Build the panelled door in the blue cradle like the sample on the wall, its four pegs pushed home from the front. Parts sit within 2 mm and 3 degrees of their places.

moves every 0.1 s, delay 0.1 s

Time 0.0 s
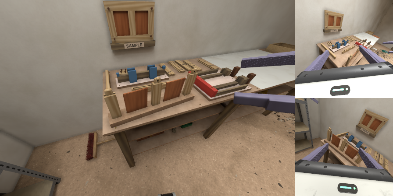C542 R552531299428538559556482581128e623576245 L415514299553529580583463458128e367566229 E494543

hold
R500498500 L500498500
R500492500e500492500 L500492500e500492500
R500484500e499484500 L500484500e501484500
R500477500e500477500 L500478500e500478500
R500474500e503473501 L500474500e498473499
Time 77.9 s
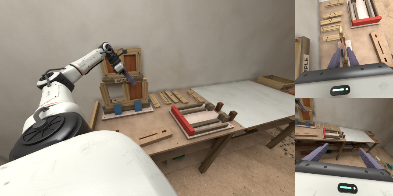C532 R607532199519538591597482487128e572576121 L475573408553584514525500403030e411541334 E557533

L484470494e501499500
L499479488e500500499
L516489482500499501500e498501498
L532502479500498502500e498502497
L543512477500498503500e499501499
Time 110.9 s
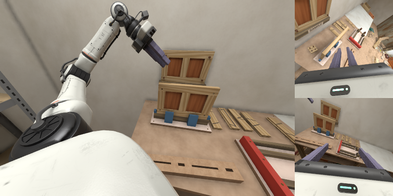C532 R607532199519538591598482487128e572576121 L520530366574567493543445429023e426537343 E557533

L479494495488486496500
L479495495489486496500e476507485
L479495494489486496500e477508484
L479494494489486496500e479508484
L479494495489486496500e481507483
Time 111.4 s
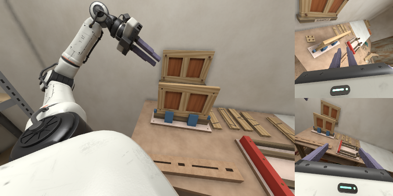C532 R607532199519538591598482487128e572576121 L508526363580560500554428456023e413540335 E557533

L478495495489486496500e481508482
L478495495489486496500e483508483
L478494495489486496500e484508483
L479494495489486496500e486508484
L479495496489486496500
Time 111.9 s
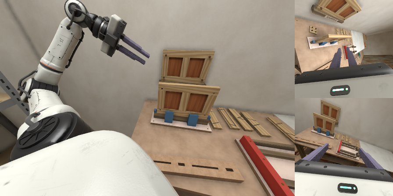C532 R607531199519538591597482487128e572576121 L496523360583554511555418488023e402544326 E557533

L479495496489486496500
L480496495489487496500
L484496496492490497500
L489497498494493498500
L495499499
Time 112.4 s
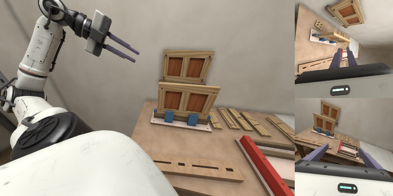C532 R607531199519538591597482487128e572576121 L486520358583551521549414515023e396546317 E557533

L499501500499499500500
hold
L500500500
B500500499
B500500493
B500500481
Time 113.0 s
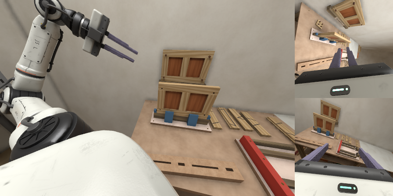C532 R607531199519538591597482487128e572576121 L485520358583551521548414518023e395546316 E557533

B500500467
R500500499 L501500500 B500500454
B500500444
R500500499 L501500500 B500500436
L501500500 B500500430
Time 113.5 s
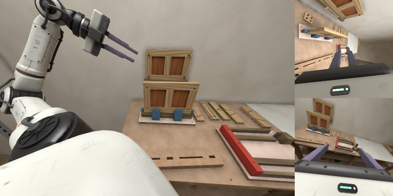C532 R607531199519538591597482487128e574576123 L486520358583551521548414518023e393546314 E557533

R500500499 B500500426
B500500426
B500500429
B500500434
B500500442
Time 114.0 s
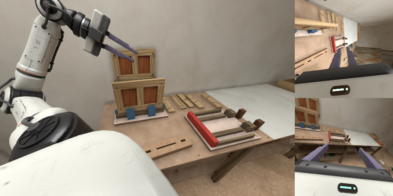C532 R607531198519537591597482487128e574576123 L486520358583551521548414518023e393546314 E557533

B500500452
R500500501 B500500463
L499500500 B500500476
R500500501 B499500490
R500500502 L498500500 B493500498
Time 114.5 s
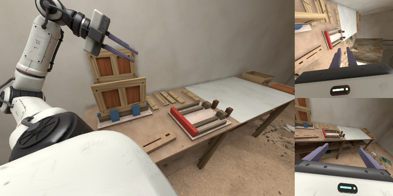C532 R607531199519537591597482487128e572576121 L486520358583552521549414518023e395546316 E557533

B480500501
B465500500
B453500500
B445500500
B442500500
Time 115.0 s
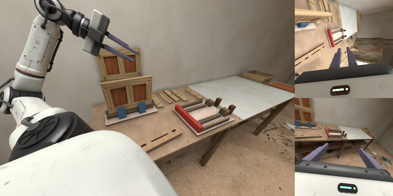C532 R607531199519538591598482487128e572576120 L485520358583552521548414518023e395546316 E557533

B445500499
B451500499
B462500500
B475500500
hold
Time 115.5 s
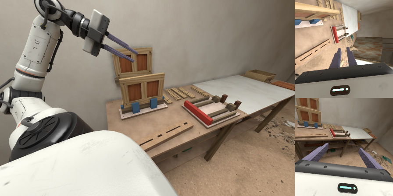C532 R607531199519537591597482487128e574576122 L485520358583551521548414518023e397546317 E557533

hold
hold
hold
hold
hold
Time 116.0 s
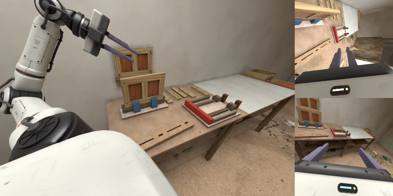C532 R607531199519538591598482487128e572576121 L485520358583551521548414518023e395546316 E557533

hold
L496504503498497499500
L491509506495493498500
L486514510492490497500
L484517512490488496500
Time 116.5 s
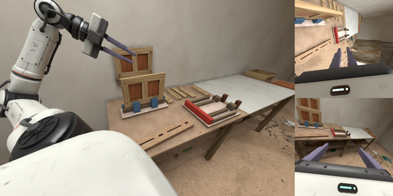C532 R607531199519538591598482487128e572576121 L483523360583551524545414526023e394547313 E557533

L482518514489486496500
L481519514489485496500
L481520514489486496500e493507480
L482520514489486497500e494506483
L482519514489486497500e495504484
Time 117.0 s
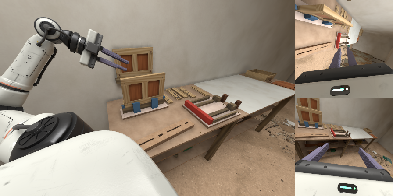C532 R607531199519538591597482487128e572576121 L473533368579550535528420552023e388551301 E557533

L481519513489486496500
L480520513489485496500
L481521513489485497500
L481520514489486497500
L481519514489486496500
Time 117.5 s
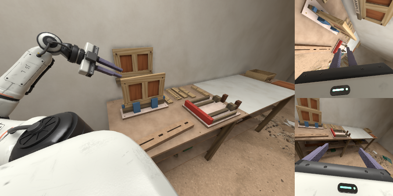C532 R607532199519538591598482487128e572576121 L463544375572554545506432573023e386552292 E557533

L480520513489486496500e498500491
L480520513490485496500
L481520513489485496500
L481520513489486496500
L481520513489486497500
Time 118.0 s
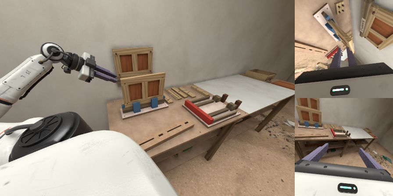C532 R607531199519538591598482487128e572576121 L452555382563558551479449584023e384551287 E557533

L480520513489486497500
L480520513489486496500
L481520512489485496500e500497501
L481521512489485496500e500496502
L481520512490486496500
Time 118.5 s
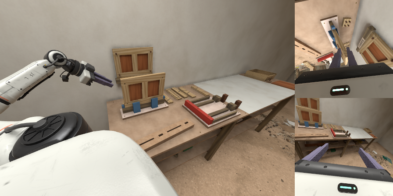C532 R607531199519538591598482487128e572576121 L442566389553565554453470583023e384547286 E557533

L481520512490486497500
L481521512489486497500
L482524514489486496500
L485527517489486496500
L492534522490487497500e505500520
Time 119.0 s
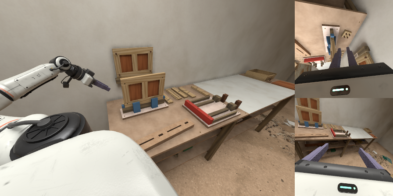C532 R607531199519538591598482487128e572576121 L432578397545573552431490572023e384543289 E557533

L500541526492489498500
L509544528495493498500
L515543528498496499500
L519541527e512508529
L520540527e515512531
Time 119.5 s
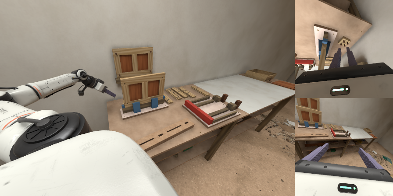C532 R607531199519538591598482487128e572576121 L435601411540577550421501562023e388544303 E557533

L520538526
L518534523
L514527518
L510518513
L506509507
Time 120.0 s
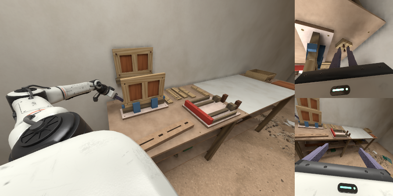C532 R607532199519538591598482487128e572576121 L444619423540576550421501562023e397549318 E557533

L502503502
L500500500500500501500
L499500499
hold
hold
L500500500
